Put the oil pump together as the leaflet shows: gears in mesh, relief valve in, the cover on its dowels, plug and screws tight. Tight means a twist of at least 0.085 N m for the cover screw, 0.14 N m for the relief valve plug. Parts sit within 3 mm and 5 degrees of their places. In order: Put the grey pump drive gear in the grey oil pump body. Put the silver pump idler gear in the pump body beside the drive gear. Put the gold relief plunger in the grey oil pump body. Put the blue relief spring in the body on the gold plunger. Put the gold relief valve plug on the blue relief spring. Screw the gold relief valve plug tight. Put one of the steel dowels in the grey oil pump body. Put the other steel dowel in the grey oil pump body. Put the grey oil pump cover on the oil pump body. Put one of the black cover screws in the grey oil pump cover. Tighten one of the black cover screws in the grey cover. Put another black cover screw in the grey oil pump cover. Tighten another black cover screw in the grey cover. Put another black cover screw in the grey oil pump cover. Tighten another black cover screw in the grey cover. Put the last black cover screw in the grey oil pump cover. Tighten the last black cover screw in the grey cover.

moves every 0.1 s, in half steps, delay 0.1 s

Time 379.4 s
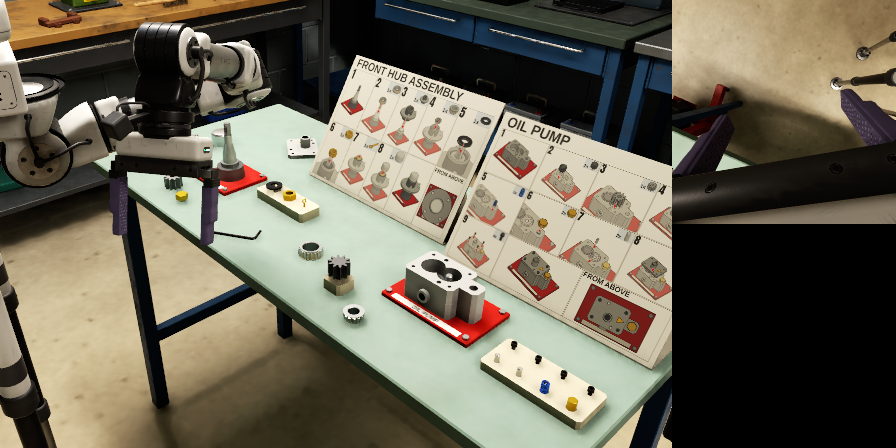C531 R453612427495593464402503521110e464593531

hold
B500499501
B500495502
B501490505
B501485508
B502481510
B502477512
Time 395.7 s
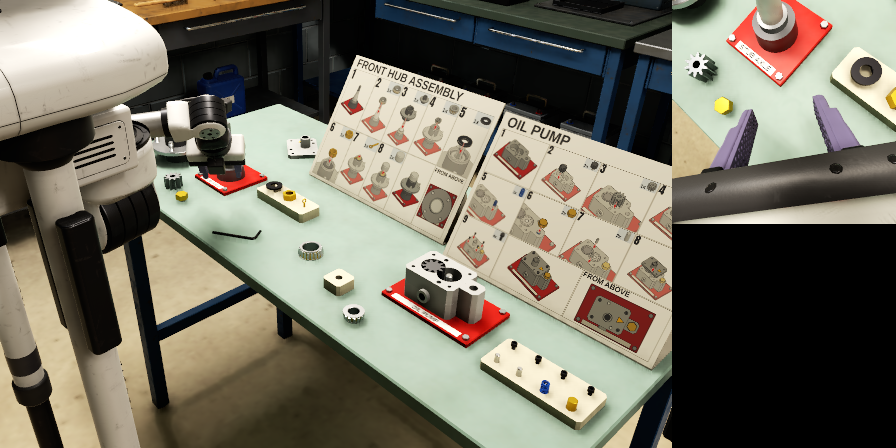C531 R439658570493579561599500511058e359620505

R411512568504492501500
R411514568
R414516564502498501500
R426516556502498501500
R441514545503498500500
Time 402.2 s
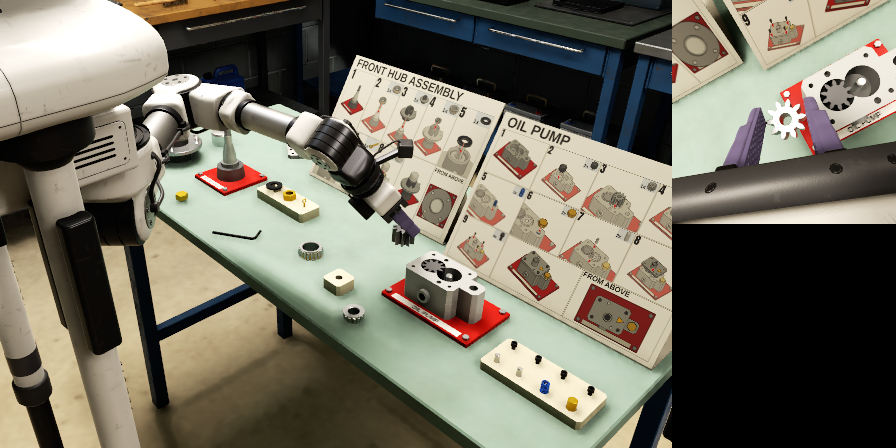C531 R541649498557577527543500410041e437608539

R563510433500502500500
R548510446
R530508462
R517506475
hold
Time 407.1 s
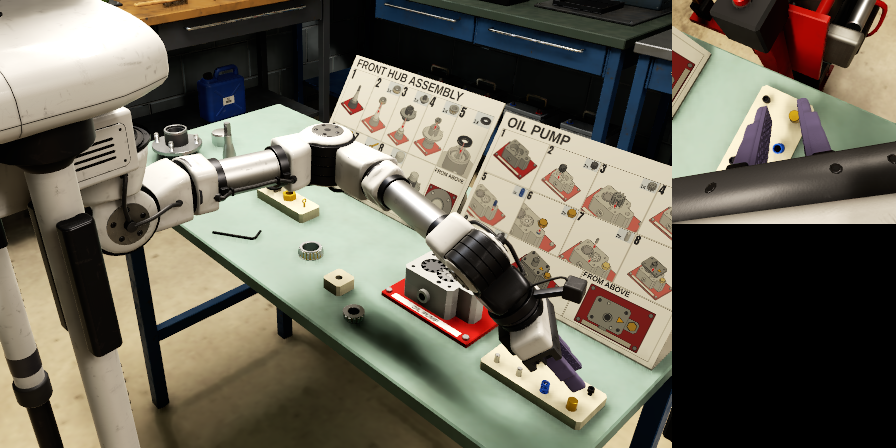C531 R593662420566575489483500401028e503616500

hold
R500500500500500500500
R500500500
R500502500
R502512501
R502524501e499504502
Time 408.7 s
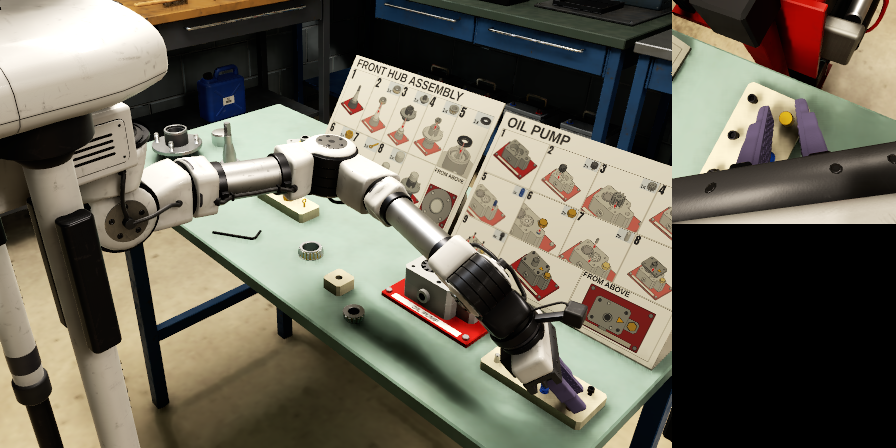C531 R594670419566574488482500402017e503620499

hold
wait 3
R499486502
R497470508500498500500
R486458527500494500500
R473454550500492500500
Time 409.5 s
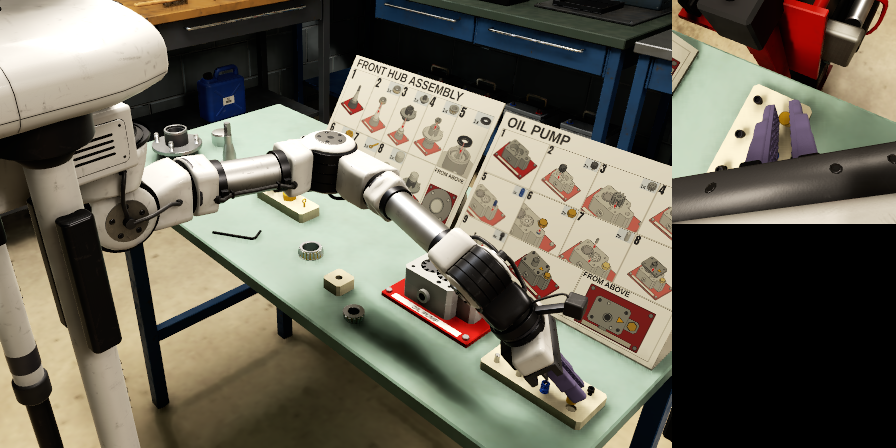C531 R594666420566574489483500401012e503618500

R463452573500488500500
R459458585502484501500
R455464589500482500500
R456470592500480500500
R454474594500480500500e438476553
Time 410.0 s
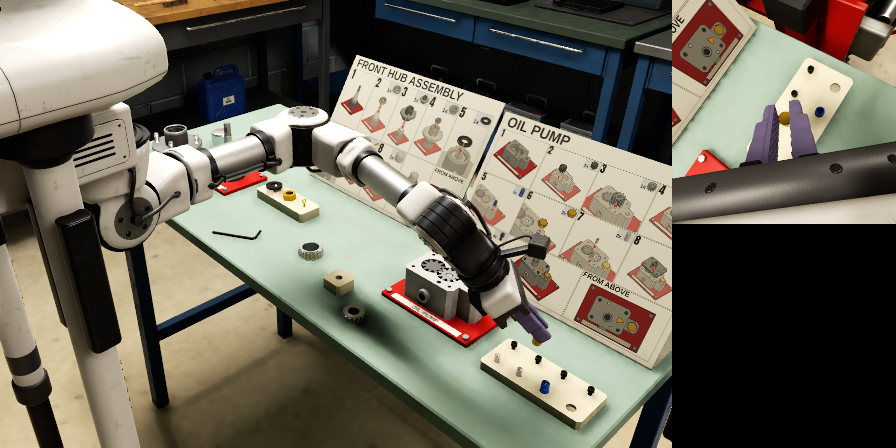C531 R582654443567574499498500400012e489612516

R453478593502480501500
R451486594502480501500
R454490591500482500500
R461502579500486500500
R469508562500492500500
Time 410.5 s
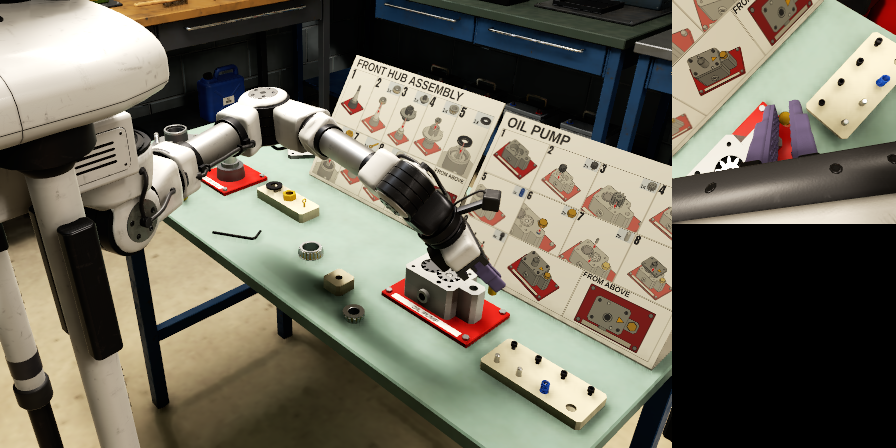C531 R569651466567574510514500401012e471609528

R479512540500494500500
R487512523
R495508509
hold
R500500500
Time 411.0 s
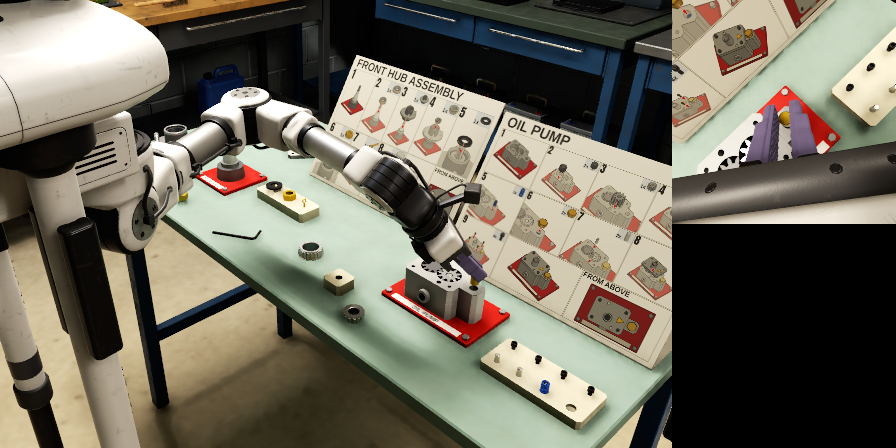C531 R566653472567574511517500401012e466611531

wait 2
R502504501500500503500
R500508503
R499512502
R500510500
R500508500
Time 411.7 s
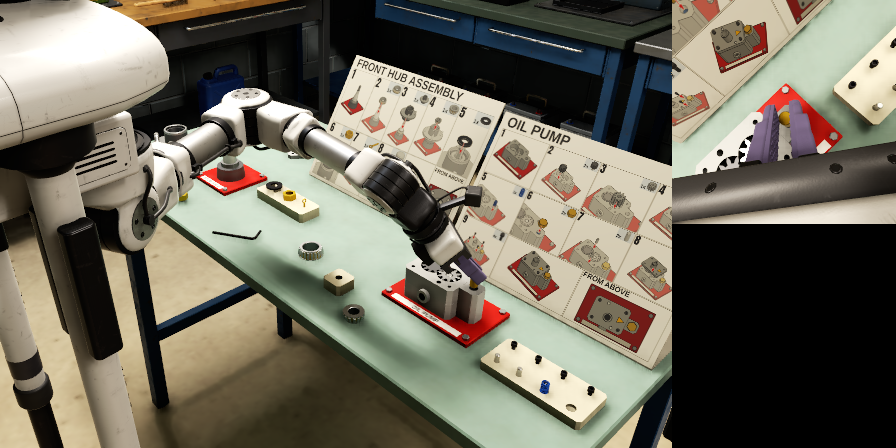C531 R566655472566575511517501401012e466611531

R500508500
hold
R500506500
hold
R500502500
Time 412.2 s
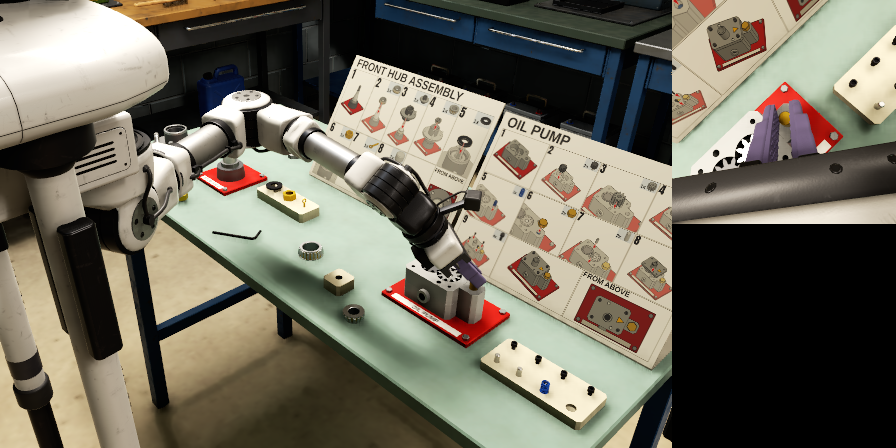C531 R566657472566575511516500401012e466612531

hold
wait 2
R500506500
R500512500
R500510500
R500504500500500500511
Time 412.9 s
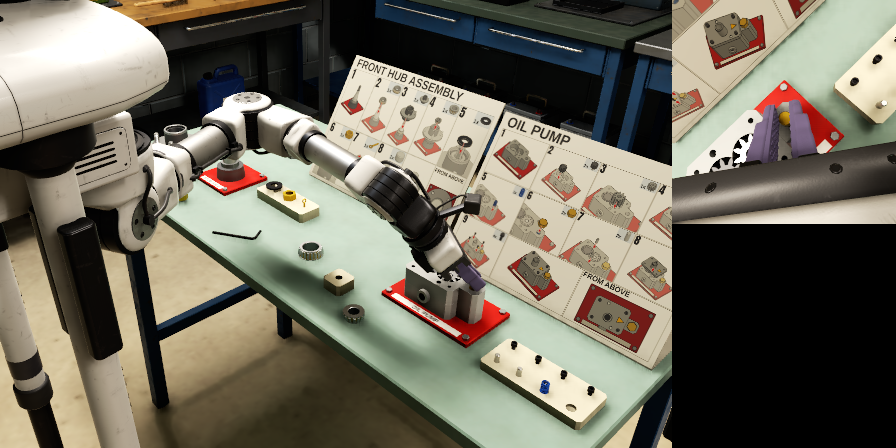C531 R566658472566575511517500401012e466613531

hold
hold
hold
hold
hold
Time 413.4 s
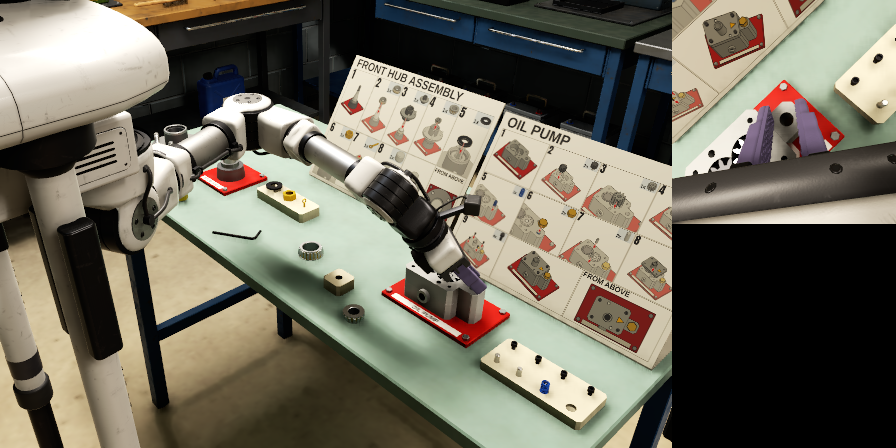C531 R566658472566575511517500401023e466613531

hold
hold
R501486496500502500503
R506476487
R517476462500506500500e532480485
R529486437500510500500e552482472
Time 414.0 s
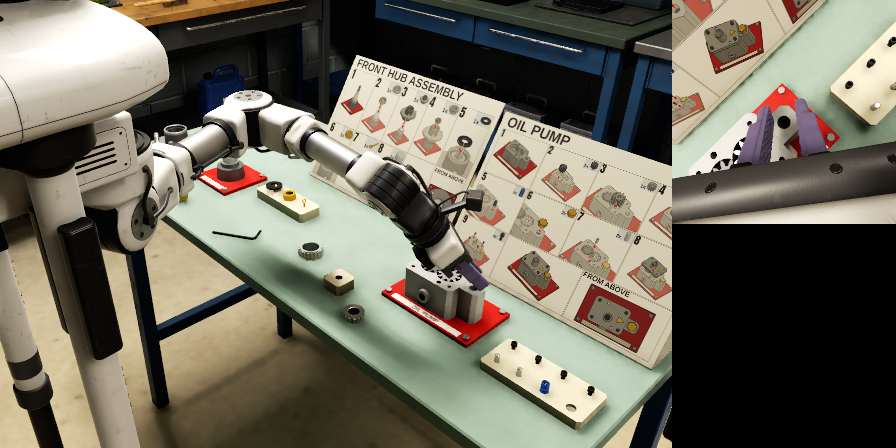C531 R567655470566575511515500401025e467612531

R537496417500514500500e564492464
R538506410500518500500
R539510408499520502500
R540516407499520502500
R539522408500520500500
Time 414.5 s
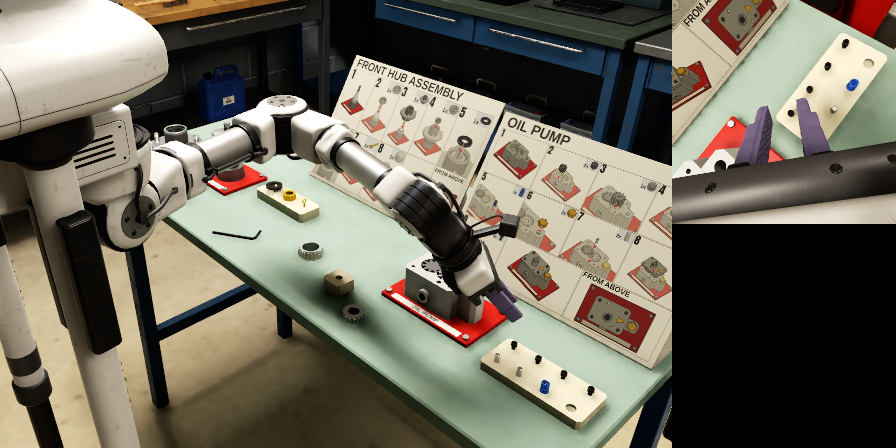C531 R578656446566575499499500400026e486611518

R538526413500520500500
R531528425500516500500
R524526443500510500500
R516520464500506500500
R509512479
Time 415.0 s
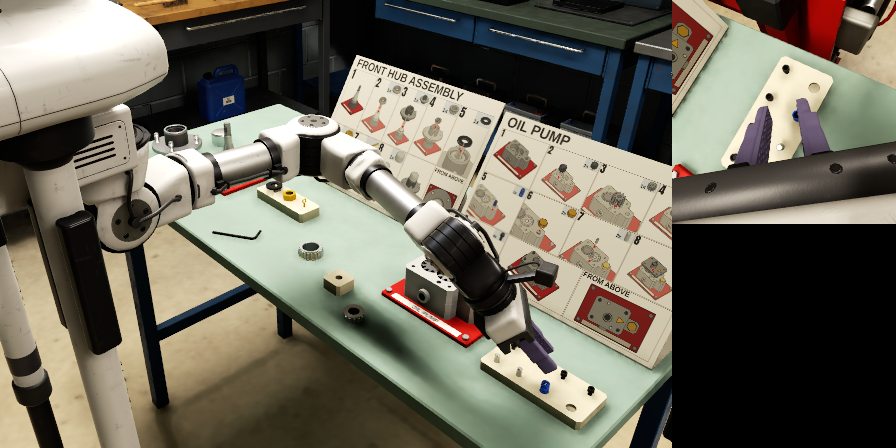C531 R586663428565576492487501401026e497615507

R503506490
hold
hold
R500500503
hold
hold
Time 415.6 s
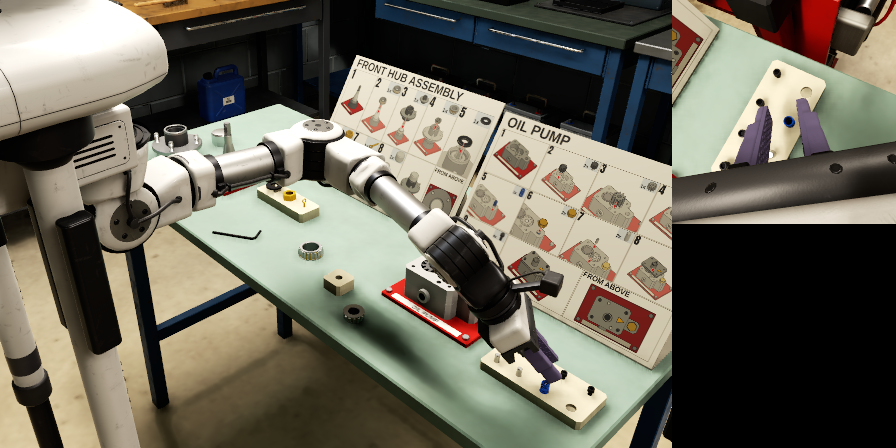C531 R586663427565575492487501401026e498616507

R500510500
R500522500
R500526500498500499500
R500522500
R500516500
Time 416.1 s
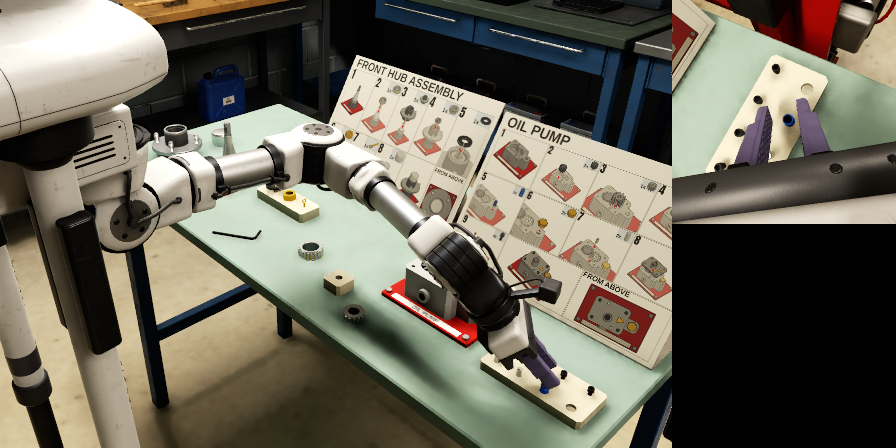C531 R587667427565575491487500401026e498619507

R500512500
hold
R500502500
R500500500500500500473
hold
hold
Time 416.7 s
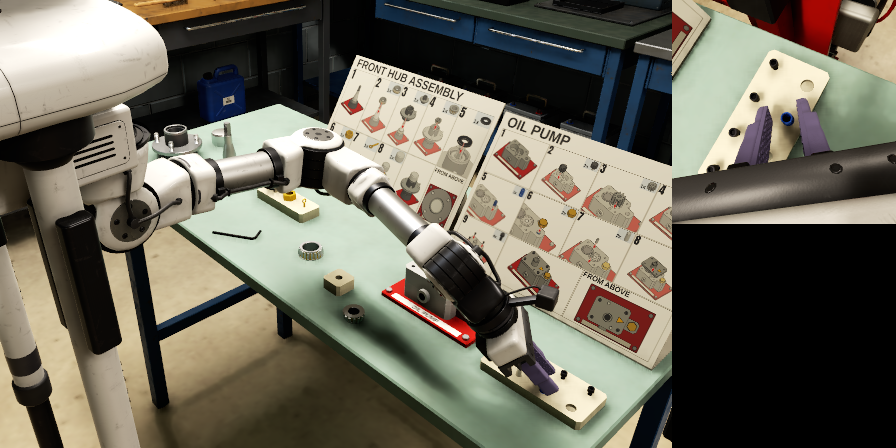C531 R586670427565575491487500401026e498620507

hold
hold
hold
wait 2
R500486500
R499472504
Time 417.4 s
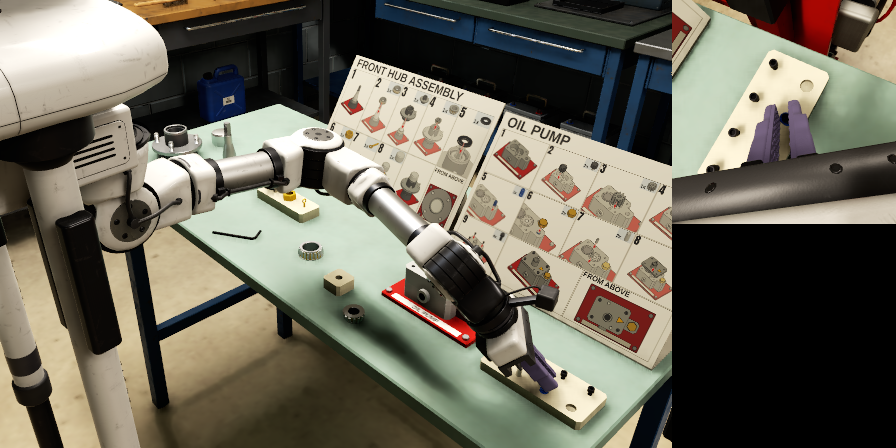C531 R586670427565575491487500401011e498620507

R491454524500496500500e487464520
R480446548500492500500e472462532
R470444571500486500500e459468546
R463450586500482500500e448470550
R457464593502480501500
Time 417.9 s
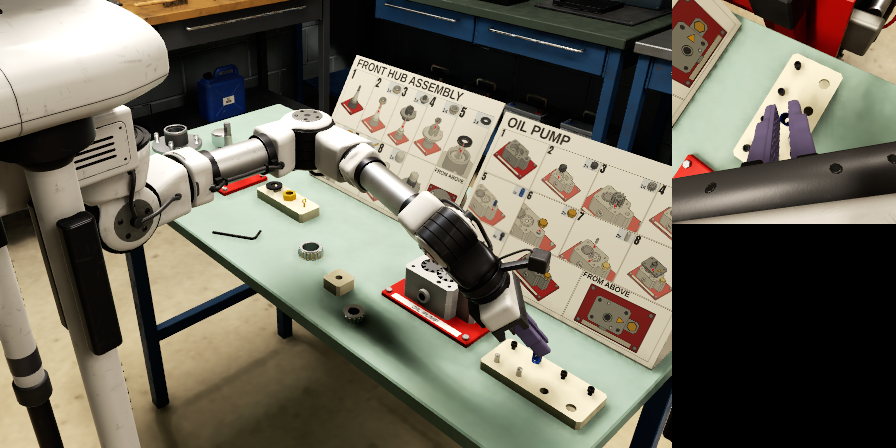C531 R582657438566575496494500400011e489611516

R458466599502478501500
R458472599500478500500
R459482598500480500500
R463492586502484501500
R470502568502488501500
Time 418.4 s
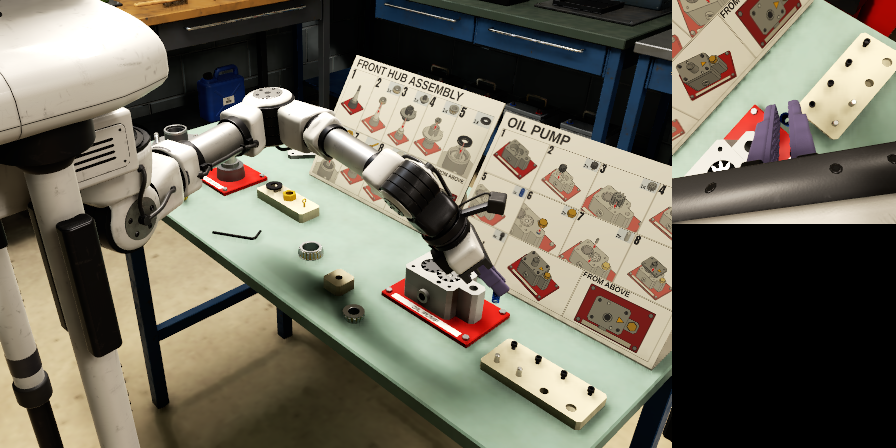C531 R570650463566575508512500401011e472608528

R480510545
R489512527500496500500
hold
hold
hold
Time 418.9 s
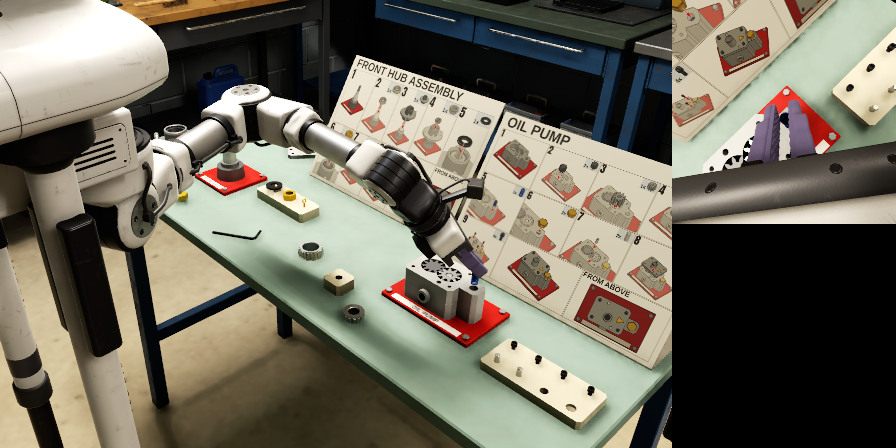C531 R566652472565575511517500401011e466609531

R500504500
R499510502
R499512502
R500512500
R500510500
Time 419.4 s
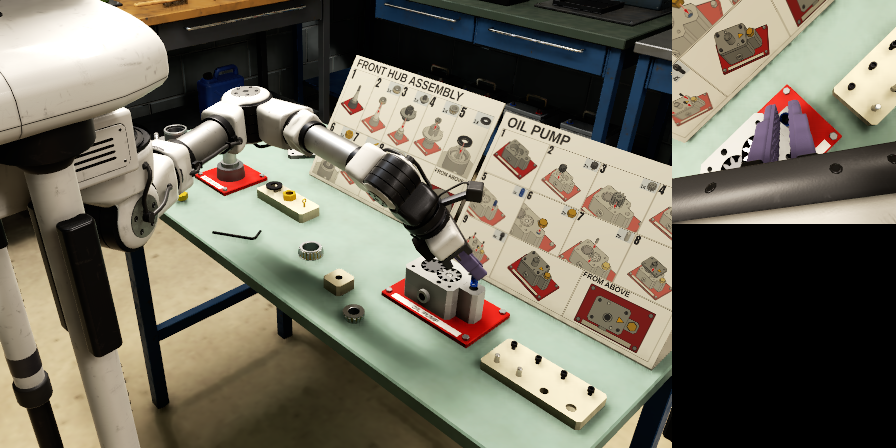C531 R566653472565575511517501401011e466611531

R500508500
R500506500
R500506500
hold
hold
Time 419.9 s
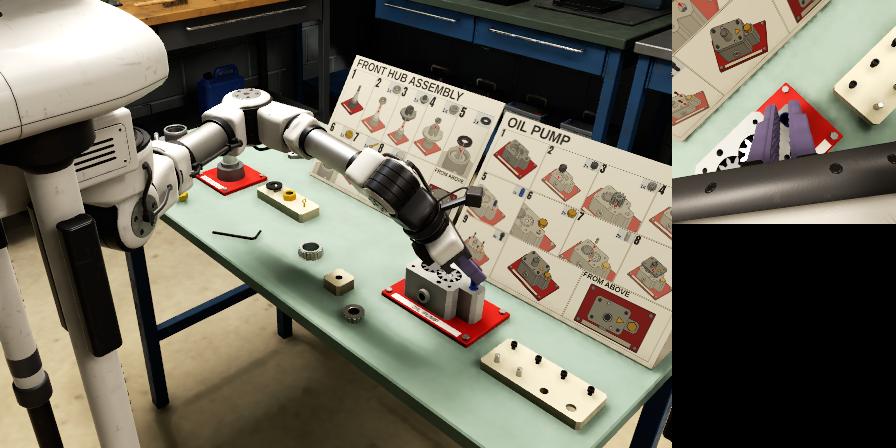C531 R566655472565575511517501401011e466612531

hold
R500506500
R500514500
R500518500
R500514500
R500508500
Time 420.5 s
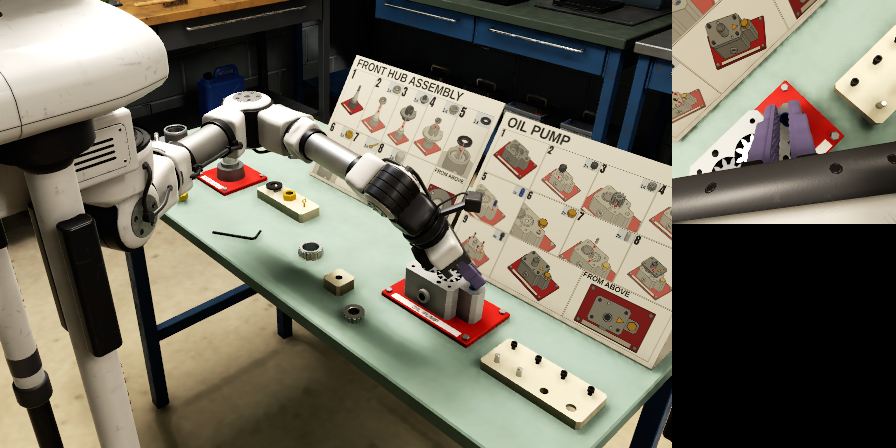C531 R566658472565575511517501401011e466613531

R500504500500500500511
hold
hold
hold
R499500502
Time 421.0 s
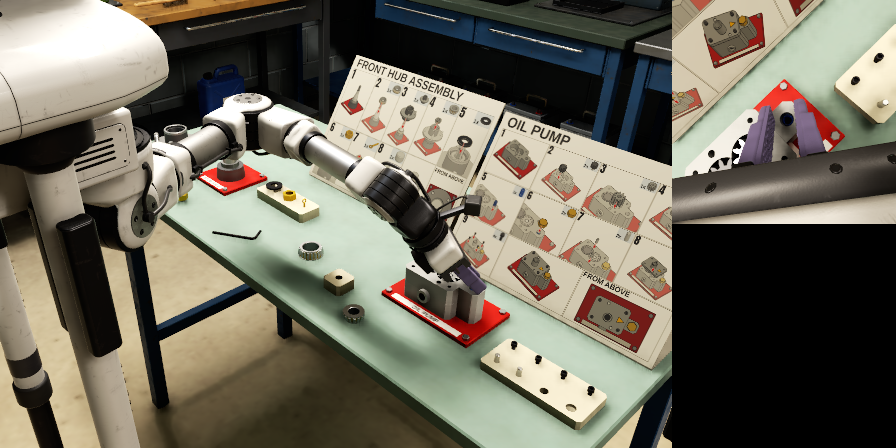C531 R566659472565575511517501401022e466614531

hold
hold
hold
R492490504499500502518
R479480514499500504500
R457478532498500509500e450472522
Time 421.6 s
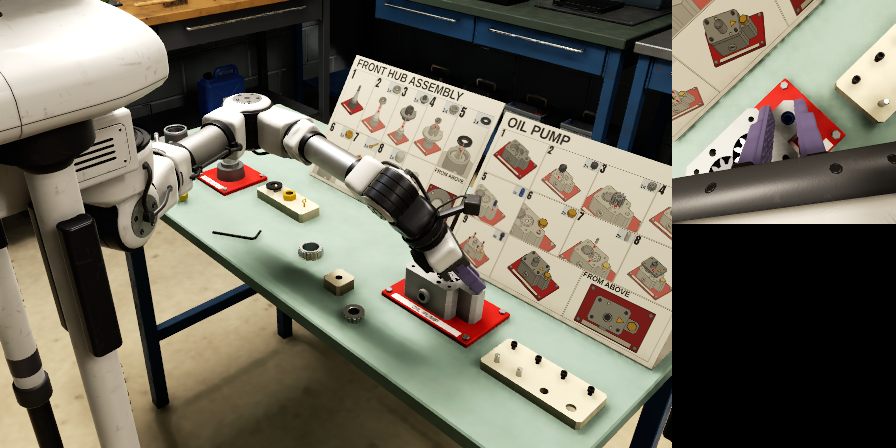C531 R565658472565575511517500401022e466613531

R433484549497500510500
R416492561496498515500
R408498565495496519500
R407500567494494521500
R404502567491492521500
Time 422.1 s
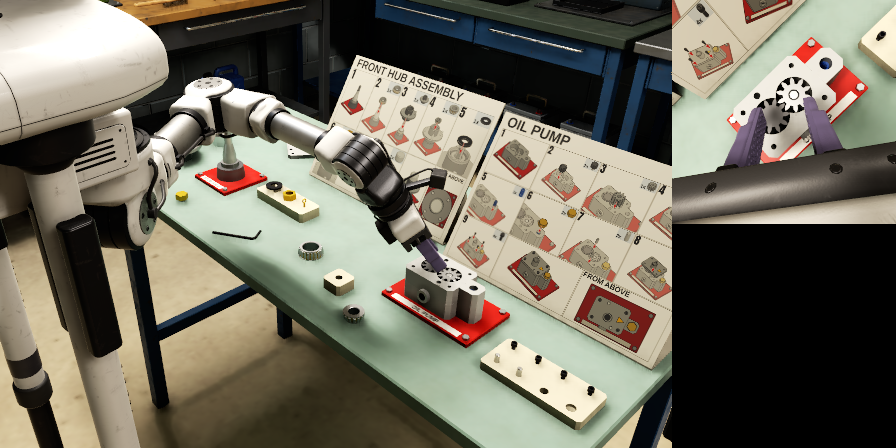C531 R545655486555583509518499402040e441608538

R404504567490488523500
R404506567490484523500
R404506567488480521500
R404506567487478520500
R403506569486472522500
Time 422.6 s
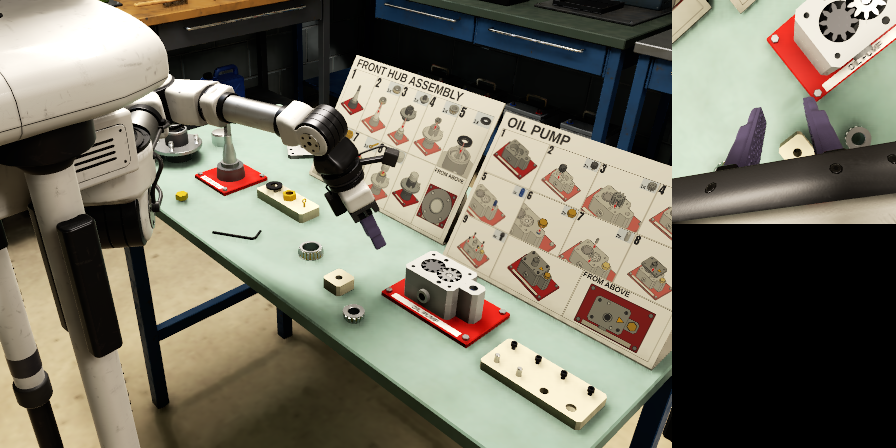C531 R520656503538592507532494406040e414607538

R406506568486466522500
R406506568487460520500
R404506567488456519500
R404506567486452517500
R406508568488446516500
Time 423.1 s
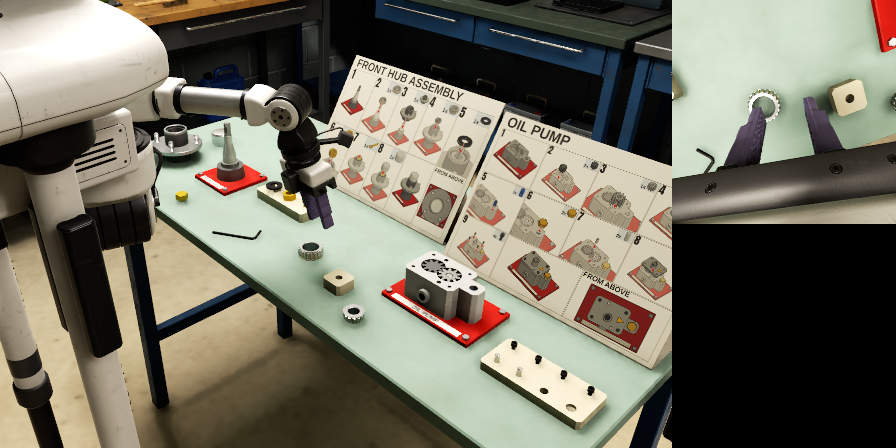C531 R497657519522598504559490420040e396605533

R406508568489442514500
R407508567490438513500
R407508567492434514500
R408510568493432512500
R408508568495430509500e450496463
